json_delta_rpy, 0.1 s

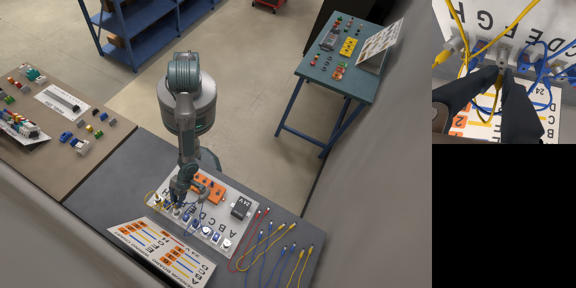R 603 -164 106, 34 -29 -89, 71 70 4, 12. Base. Camera 1019 -147 1254, -52 18 -84, 25 97 5

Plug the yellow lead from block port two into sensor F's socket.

{"arm": {"position": {"x": 0.3, "y": -0.1, "z": -3.1}, "grip": 0.00}}
